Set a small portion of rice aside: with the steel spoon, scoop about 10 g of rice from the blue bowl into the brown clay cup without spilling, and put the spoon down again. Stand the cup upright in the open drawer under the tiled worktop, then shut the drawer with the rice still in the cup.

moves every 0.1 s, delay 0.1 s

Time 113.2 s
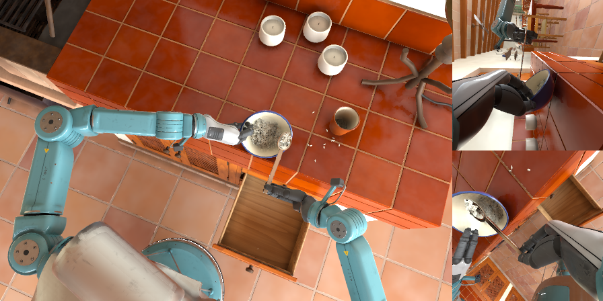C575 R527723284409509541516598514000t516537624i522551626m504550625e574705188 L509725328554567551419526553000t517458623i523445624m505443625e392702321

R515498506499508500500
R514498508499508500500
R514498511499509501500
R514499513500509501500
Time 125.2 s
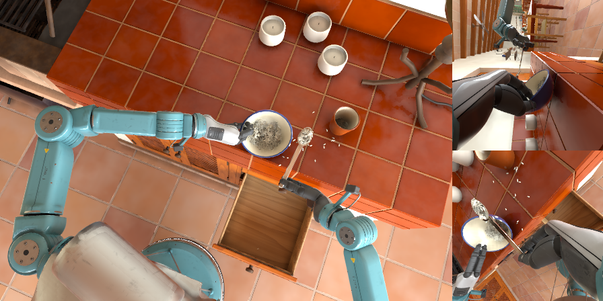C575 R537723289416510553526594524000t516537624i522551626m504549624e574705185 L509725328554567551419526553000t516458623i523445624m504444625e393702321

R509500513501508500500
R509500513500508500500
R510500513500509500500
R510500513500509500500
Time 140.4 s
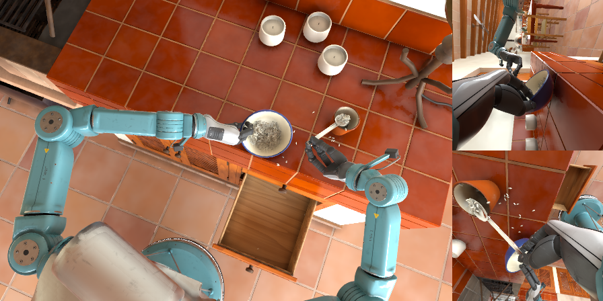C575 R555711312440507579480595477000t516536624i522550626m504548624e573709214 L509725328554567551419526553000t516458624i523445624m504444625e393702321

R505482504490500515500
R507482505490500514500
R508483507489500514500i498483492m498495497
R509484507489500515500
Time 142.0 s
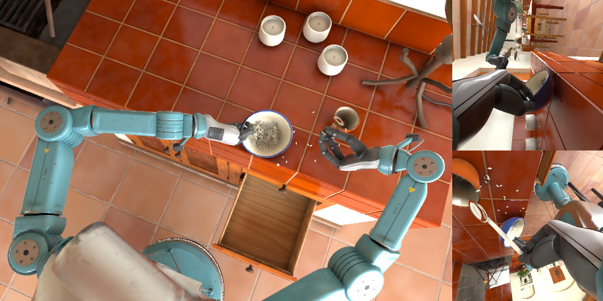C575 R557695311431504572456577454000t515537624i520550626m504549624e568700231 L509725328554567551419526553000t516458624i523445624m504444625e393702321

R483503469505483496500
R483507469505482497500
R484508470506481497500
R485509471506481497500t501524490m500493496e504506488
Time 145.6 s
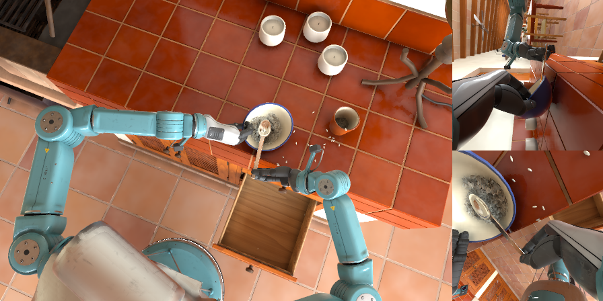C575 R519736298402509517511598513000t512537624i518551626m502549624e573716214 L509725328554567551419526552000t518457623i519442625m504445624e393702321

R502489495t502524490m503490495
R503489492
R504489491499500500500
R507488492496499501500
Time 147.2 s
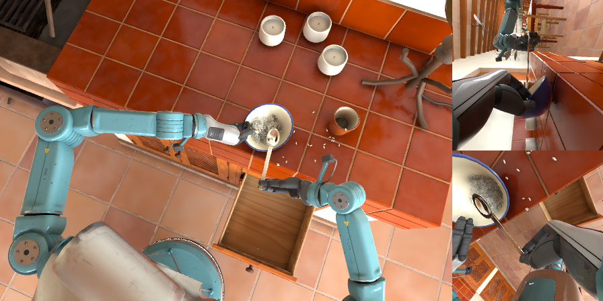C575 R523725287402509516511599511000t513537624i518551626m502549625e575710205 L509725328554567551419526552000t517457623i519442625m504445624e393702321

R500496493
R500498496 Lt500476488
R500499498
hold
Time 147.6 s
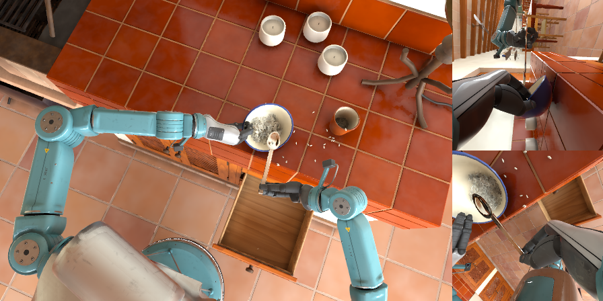C575 R522724285402510516512599512000t513537624i518551626m502549625e575709202 L509725328554567551419526552000t517457623i519442625m504445624e393702321

R500500500501500500500
hold
hold
R496496496496501502500 Lt499476488i500521490
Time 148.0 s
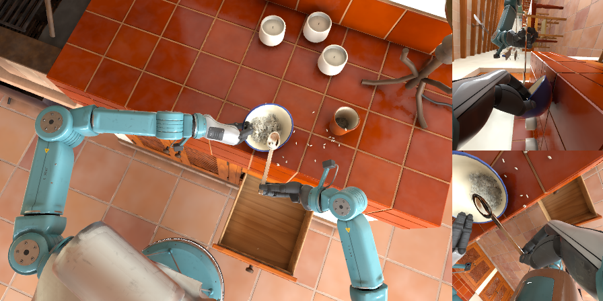C575 R522724285402509516512599512000t513537624i518551626m502549625e575709202 L509725328554567551419526552000t517457623i519442625m504445624e393702321

R492491492492502504500t501524490i501483493 L500500500500501500500
R488486489488503505500 L499500501500505500500
R485482488485504506500 L499500502500509500500i495522489
R485481489484505507500t500524490i498486494m503490494 L499500503500512500500
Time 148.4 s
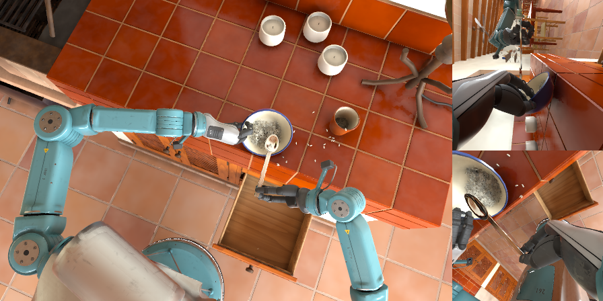C575 R519719281402506519506600499000t513536624i522549625m502549625e575708202 L509725328556567548421526556000t516459624i526446624m504445624e392701321

R486482490485504507500 L500500503500513500500
R489486493488503506500t501525490i497488495 L500499503500514500500t502473487i500517492
R492490495491502504500 L500499503500514500500
R496495497495501502500 L500500503500514500500
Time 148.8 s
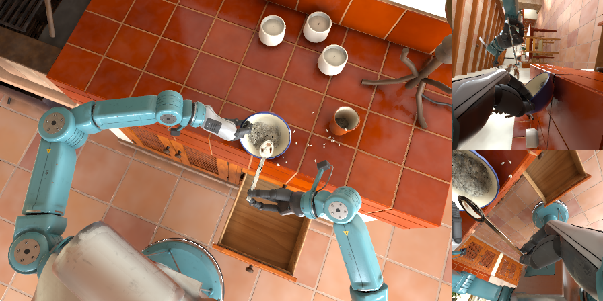C575 R513713278403501524496598479000t512536624i520549625m502549625e575707203 L509725329564567536434526570000t513459624i522446624m504445624e393704321

R499498499 L500500502500513500500t503473487i496519490
Rt503525490i501486494 L500500503500512500500
L500500502500510499500e512503499
Li499517492
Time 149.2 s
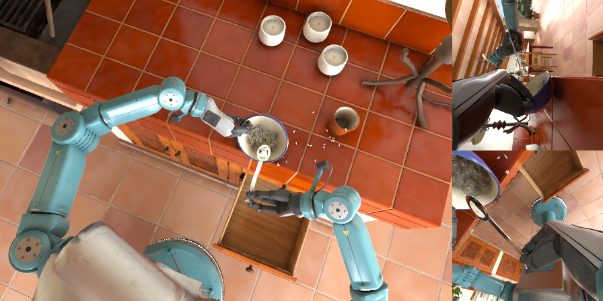C575 R513712278403501525494597476000t512536624i517550625m502549624e575706203 L510725330570568523448526581000t513459623i520446624m504444625e398711320

Ri502484493
L500500500501500500500
hold
Ri497487494 Lt506473487i500516492
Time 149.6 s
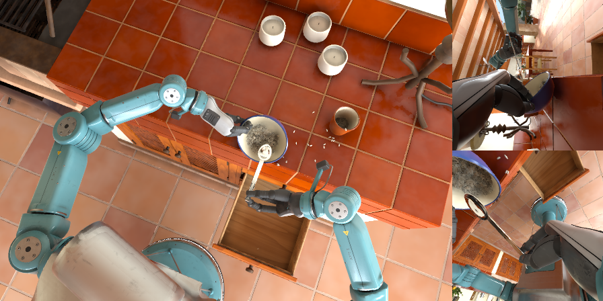C575 R513712278403501525494597476000t513536624i524549625m502549624e575706203 L510725330571567522450526583000t512459623i520446624m504444625e400710319

hold
hold
Ri501484493
Ri502482493 Li499517492
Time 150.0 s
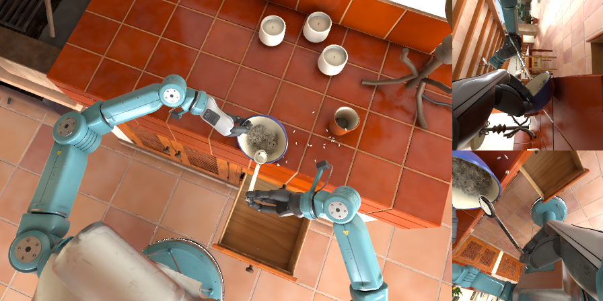C575 R513712278403501525494597476000t512537624i517551626m502548624e575706203 L510725330571567522450526583000t513459624i521446624m504444625e400710319

R497503501499501500500
R492508502498502500500 Lt506472487i497518491
R488513502497503500500 Lt505472487i492520489
R486517503496503500500i498485494
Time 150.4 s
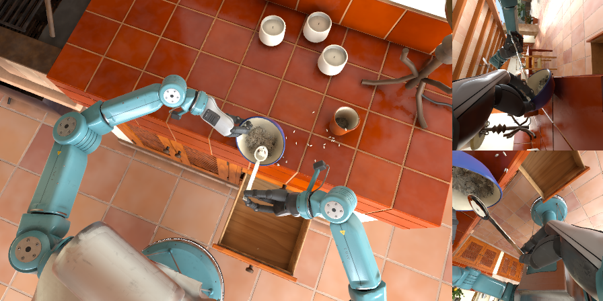C575 R510714278404501527494596474000t513536624i521550625m502549624e575707204 L510725330571567522450526583000t513459624i523447624m504444624e400710319

R484519503496503500500e500502502 Lt507471486i499516492
R484519504496504500500
R488518504497503500500i495492496
R493517505498502500500
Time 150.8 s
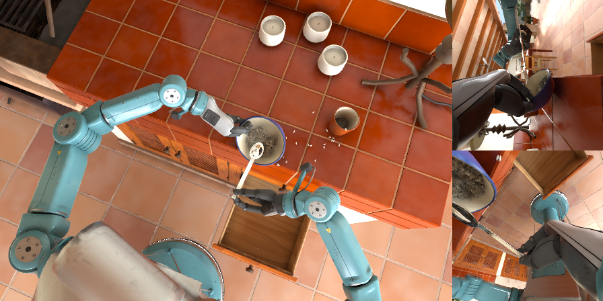C575 R504723280405502531492595468000t511534625i525546624m502549624e575709205 L510725330571567522450526583000t513459624i522447624m504444624e400710319

R498515506500501499500
R502514507t504526489i496488495m503490494 Lt508471486
R504512507502500498500
R505509508504501498500
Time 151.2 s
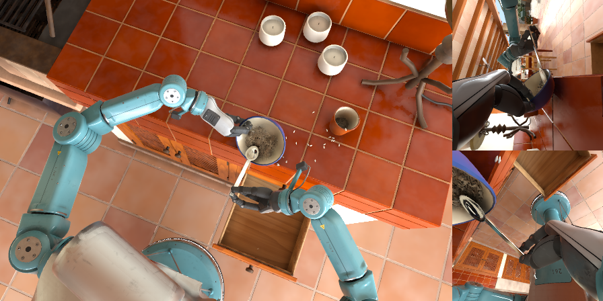C575 R504729283405503532493595469000t513535624i526547625m502549624e574711207 L510725330571567522450526583000t513459624i522447624m504444624e400710319

R505508508505501498500i493488495
R505509507506500497500
R504511507507500496500t505527490m503489494 Lt509471485i498517491
R504512508508500495500
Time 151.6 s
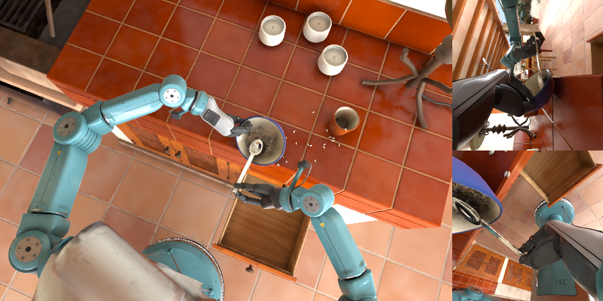C575 R506733287406505533497597477000t512535624i524547625m502549624e574712207 L510725330571567522450525583000t513459624i521447624m504444624e400710319

R504511507509500495500 Li499516492
R504509507510500495500 Lt509471486i501513494
R504507507510500495500
R504507507510500495500t506527489i495487494m503489493 L500499500i503512495
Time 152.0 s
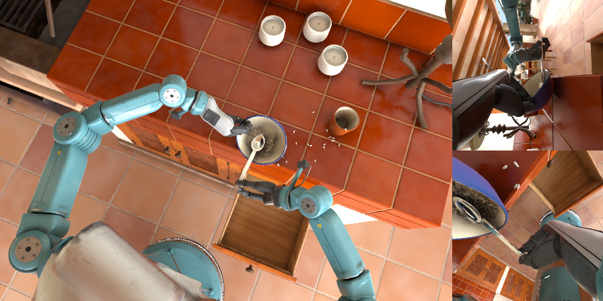C575 R508737290406507533504600491000t512535625i524547625m502548624e574713206 L510725330571567522450525583000t515459624i519445624m504444624e400710319

R504507507509501495500 Li501515493
R504505507508501496500
R504503507507500497500t506527489m501491495 Li499517492
R505501508506500497500
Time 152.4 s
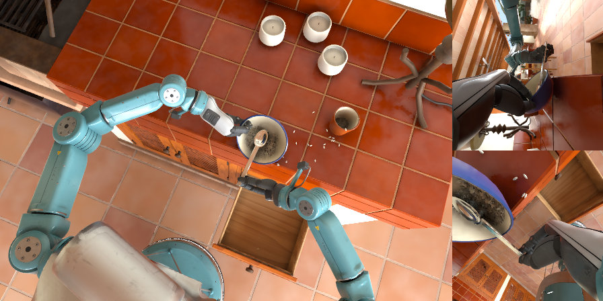C575 R509739292407509535510599502000t513535625i524547625m505549624e574714206 L510725330571567522450525583000t516458624i521445624m504444625e400710319

R504500508506500497500
R504499508506500497500t507527489m498492496 Lt506472486i504513494
R504498507504500498500
R503495505503500499500
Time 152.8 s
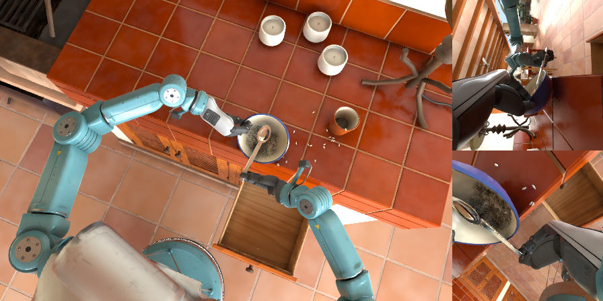C575 R511740296407510535514598510000t513535625i524547625m505549625e574714206 L510725330571567522450525583000t516458624i518444624m504444624e400710319

R501493502t508528489m501489494 Lt505473487i500518492
R500491500
R500490499
R500490498499500500500m497493496 Li498519491
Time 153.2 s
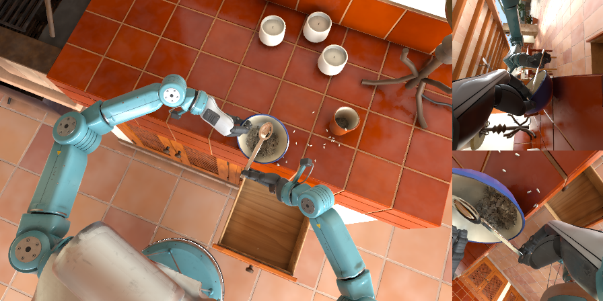C575 R512736297407510535515598512000t514535625i524547625m508549625e574714207 L510725330571567522450525583000t517458624i522444624m504445624e400710319

R499489496
R498489494499500501500
R498489492499500501500t508528488m500490494
R498490492
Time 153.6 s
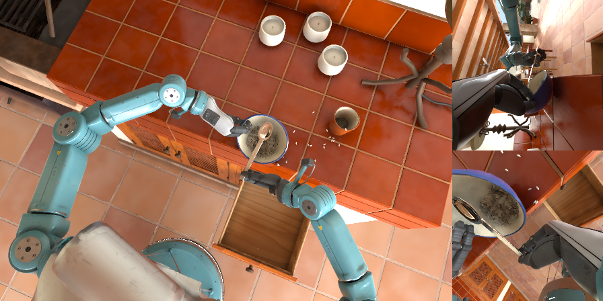C575 R511732295407510535514598511000t514535625i524547625m504549625e574712206 L510725330571567522450526583000t518459624i523445624m504445624e400710319

R501490492497500501500
R506490492495500502500t509528488m498492495
R504492495496500502500
R496496501 Lt502472486i497519490
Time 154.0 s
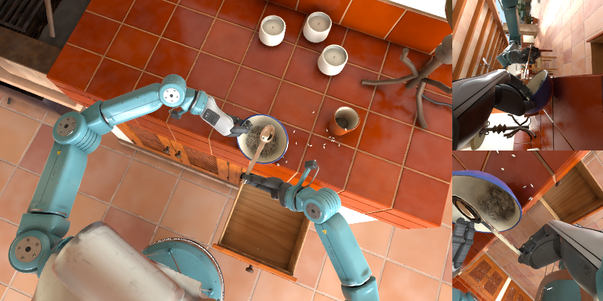C575 R512727291407509535512599505000t514535625i524547625m504549625e575710204 L510725330571567522450526583000t518459624i523445624m504445624e400710319

R495499502i495486493m501490494
R502500498501500500500
R505500493502500499500 Li501515493
R502499492i496486494
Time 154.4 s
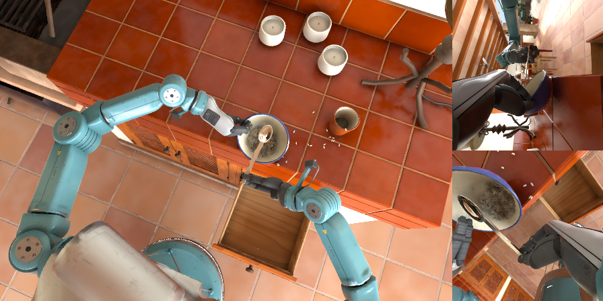C575 R512727291407509535512599506000t515535625i523548625m505548624e575710204 L510725330571567522450525583000t516458624i517445624m504445624e400710319

R497497491
R495496489501500500500i496483492m500492495
R495496488502500499500
R495496489
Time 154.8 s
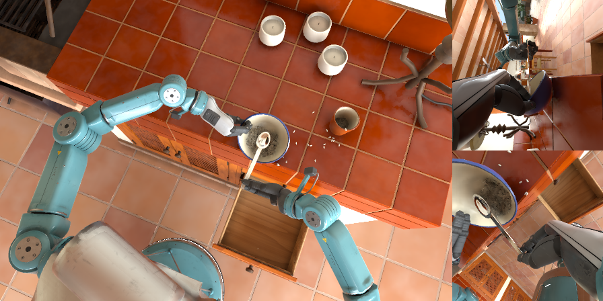C575 R510726287407509535513599508000t517536624i522550626m505548624e575709200 L510725330571567522450525583000t516458624i517444624m504445624e400710319

R495496490501500500500 Lt503473487i503515494
R496496492501499500500t503527488m500494497
R498498495 Li502516493
Li499518492
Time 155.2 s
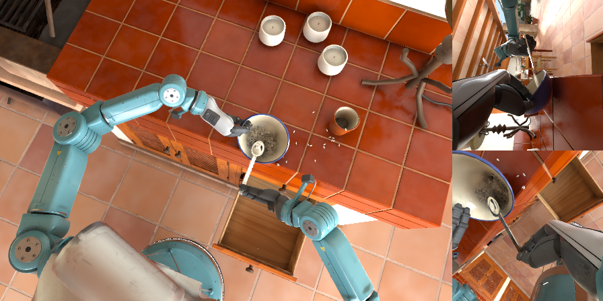C575 R509724283407510535514599509000t520537624i521552626m505546623e575708196 L510725330571567522450525583000t517458624i521444625m504444624e400710319

hold
Rt500526489m500496498
Lt502474487i502516493
R500497500t499523490i498484493
